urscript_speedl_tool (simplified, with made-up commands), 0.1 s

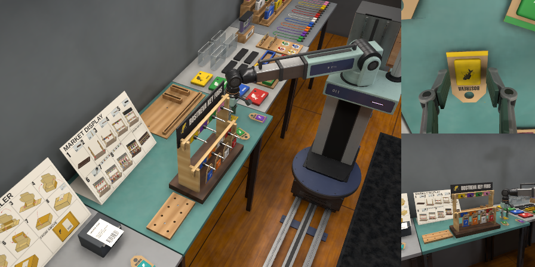R 163 1318 1550, 1 100 0, -49 1 -87, 48. Base. Camera 2148, 0 68 73, 100 0 0

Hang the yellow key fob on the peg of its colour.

speedl(in_tool([-0.001, 0.000, 0.008, 0.00, 0.00, 0.00]), a=5)
rq_move(127)
set_base([0.000, 0.000, 0.00])
